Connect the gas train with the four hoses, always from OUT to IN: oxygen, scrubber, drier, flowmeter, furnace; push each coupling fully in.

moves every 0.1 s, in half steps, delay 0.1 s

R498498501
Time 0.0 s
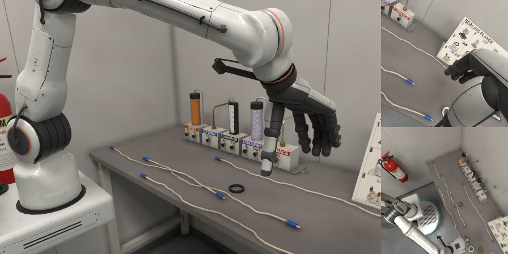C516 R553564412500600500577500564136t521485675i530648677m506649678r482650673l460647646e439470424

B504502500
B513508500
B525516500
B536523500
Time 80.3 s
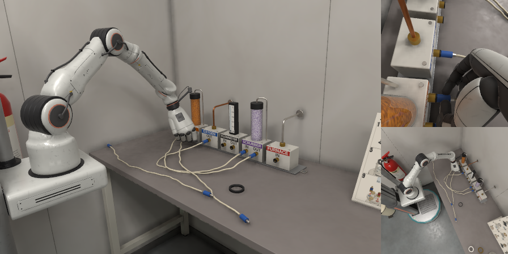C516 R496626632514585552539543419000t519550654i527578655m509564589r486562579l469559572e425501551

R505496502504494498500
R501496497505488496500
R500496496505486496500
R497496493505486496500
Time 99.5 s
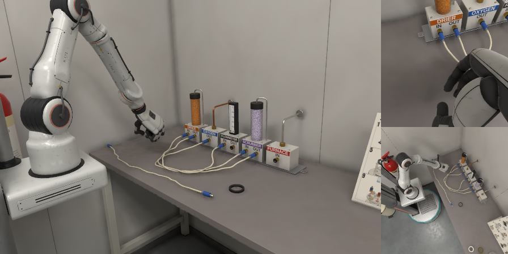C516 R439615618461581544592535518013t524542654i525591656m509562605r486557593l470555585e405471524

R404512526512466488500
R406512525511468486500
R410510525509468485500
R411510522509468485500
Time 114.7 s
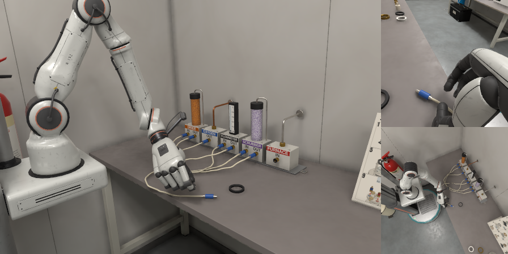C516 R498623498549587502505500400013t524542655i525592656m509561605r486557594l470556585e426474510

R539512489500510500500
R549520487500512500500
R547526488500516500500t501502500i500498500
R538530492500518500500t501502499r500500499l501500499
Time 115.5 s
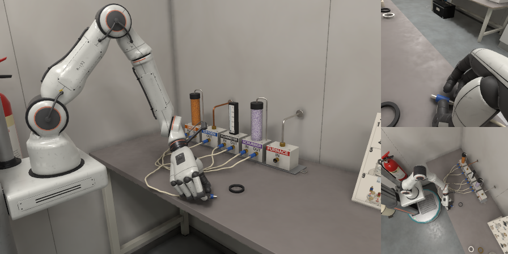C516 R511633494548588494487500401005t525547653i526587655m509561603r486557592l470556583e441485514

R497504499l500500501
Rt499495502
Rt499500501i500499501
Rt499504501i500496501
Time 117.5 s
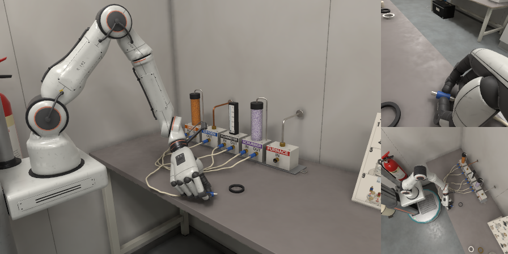C516 R512631494549587495488501401000t525552653i526581655m509562591r486558581l469559574e440484513

R562458540511486500500t502513494i500487493m500502498l500501498
R570466543512482501500t503512493i494489494r500502499
R575474545512480501500t504515492i499486492
R579478548512476501500t504518491i503484491l501500501
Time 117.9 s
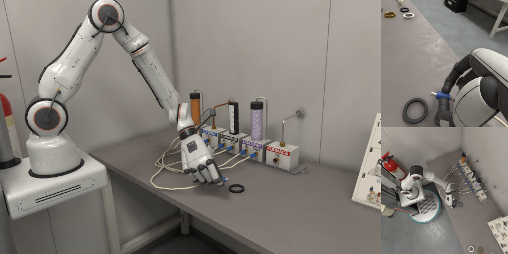C516 R524623503548587506498509400000t525552654i527581656m509564588r486560578l468560571e436480510

R579486550510474502500t504520489i504481489
R579492550508472503500t504523488i504479487m500500501
R578498552507470501500t503525486i502476485
R578502551507466501500t504525486i505477485
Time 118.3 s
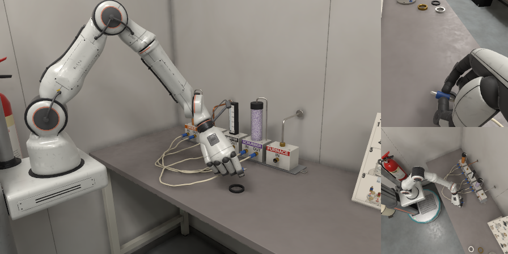C516 R542620514543588521516515402000t526552653i526581656m509565588r486561579l469560572e440483509

R575506550504464500500
R572510549504464500500
R564514546502464499500
R558516542501464497500
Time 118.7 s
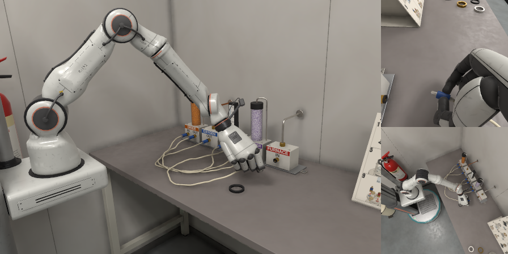C516 R558621526534588534540519410000t525552653i526581656m509565589r486561579l469560572e448489509

R547516536500466496500
R537514529498472496500
R529508524499484498500
R523504522501494497500
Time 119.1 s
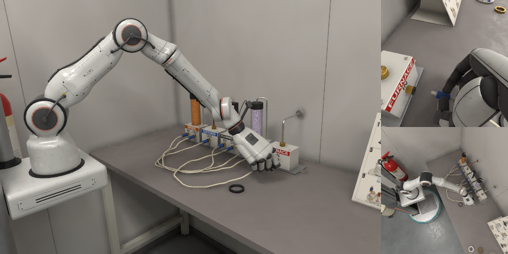C516 R569625534525588540561518423000t525552653i526581656m509565589r486561579l469560572e454496509

R513502514
Rt504523488i505478487
Rt503519491i504482490m500500498r499501499l500500499
Rt503515493i503486492m500501497r499502498l500501498
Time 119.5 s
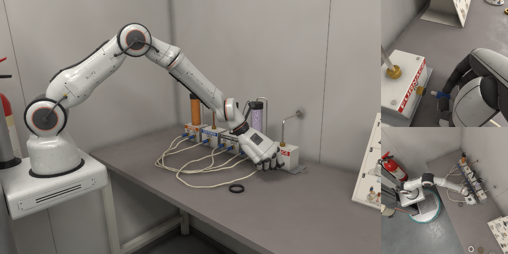C516 R573626537525588541563517425000t525552653i526581656m509565589r486561579l469560572e456499510

Rt502510495i502490495
Rm499500500l501500500
R497498499m500499502r500500501l501499501
R496498500
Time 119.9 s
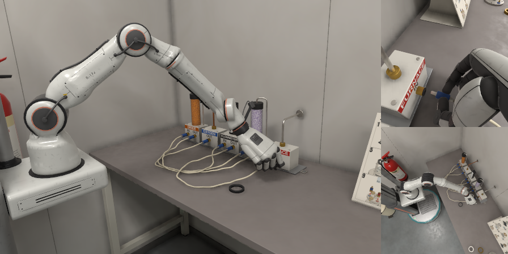C516 R573626537525587541563517425000t526552654i526581656m509565586r485562577l468561570e456499510

hold
hold
hold
R501498502498494501500
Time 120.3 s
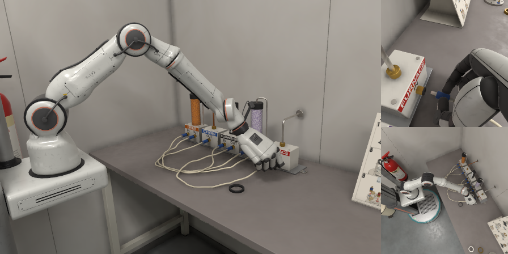C516 R572626537525587541563517425000t526552654i526581656m509564588r486562579l468560571e456499510

R503498503498490501500
R506498504498492501500
R504498505
R502496504500498500500
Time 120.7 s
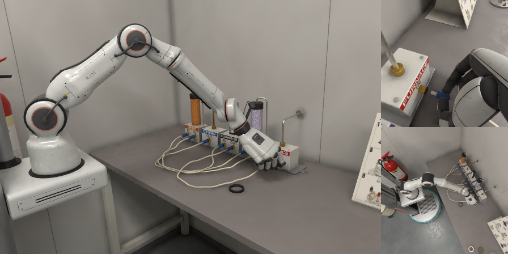C516 R573626538522588541567517428000t526552654i526581656m509564588r486562579l468560571e456500510

hold
hold
hold
R504498505498500501500
R509496511
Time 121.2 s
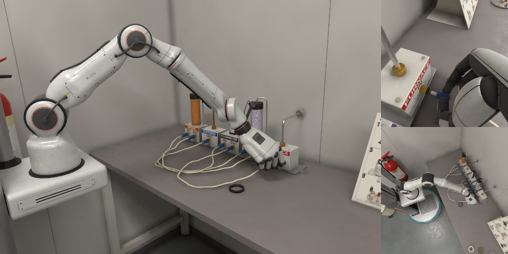C516 R574626538522588542568517428000t526552654i526581656m509564588r486562579l468560571e457500510

R510496513499504503500
R507498510499510503500
R509496511496518502500t502512495i502488493m500500501r500499500l501499501
R513496514496524502500t503515494i503486492
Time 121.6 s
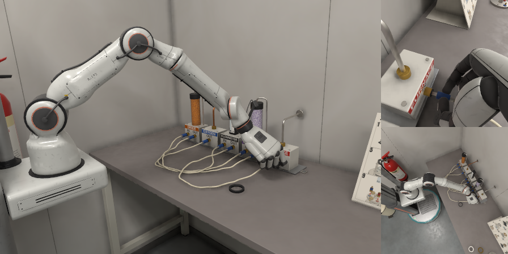C516 R576626540522589540565517426000t525552653i526581656m509564588r486562579l468560571e458502512

R514496516496524502500t505518492i504483490
R512496512498520501500t506520490i504481489
R512494512500512500500t505523488i502479487
R509494511t507525486i501477485
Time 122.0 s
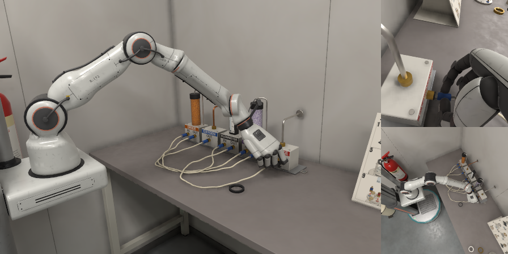C516 R577626541526590534551516416000t521552654i530580655m509564589r486561579l469559572e459506516

R508496507500502500500
hold
hold
R510496507501502502500
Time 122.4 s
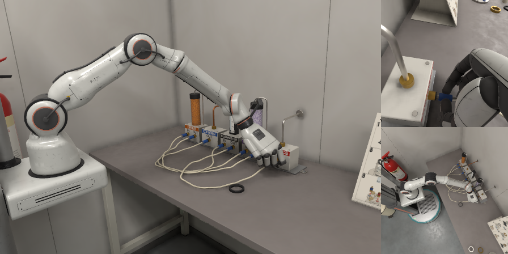C516 R577626542527590533549516415000t519552653i526581655m509564589r486561579l469559572e459507516

R510496508504502505500
R511496510507502506500
R513494509506504504500
R513494509503502503500
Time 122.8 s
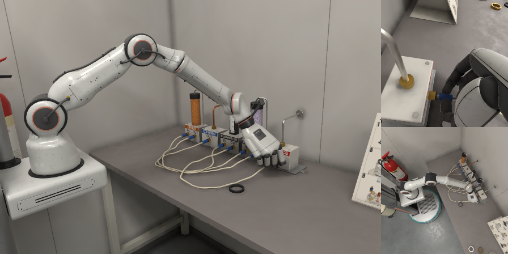C516 R577626542525590535548520415000t519552653i526581655m509564589r486561579l469559572e460508516

hold
hold
R513494509499502498500
R516492510496504495500
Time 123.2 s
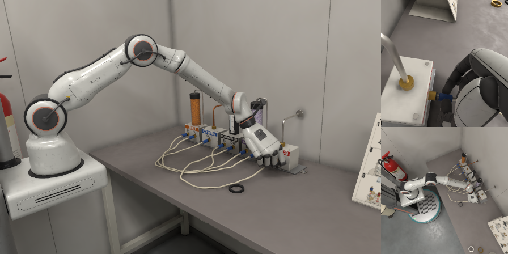C516 R577626542524590536547521414000t519552653i526581655m509564589r486561579l469559572e460508516

R517492512493504494500
R517492512496504495500
hold
R511492506499502498500
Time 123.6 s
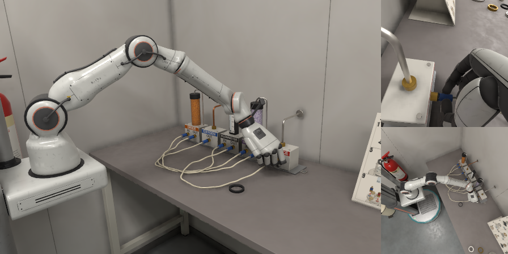C516 R578626543527591532546517413000t518552653i526581655m509564589r486561579l469559572e460509517

hold
hold
R508494503502494499500
R503496501502486499500
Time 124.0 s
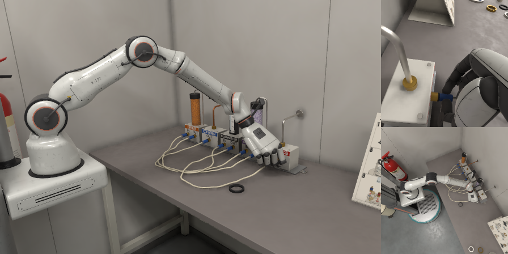C516 R578626543528591531545516412000t518552653i526581655m509564589r486561579l469559572e460509518

R499496498501484497500
R496498495501486497500
R496498495502492499500
hold
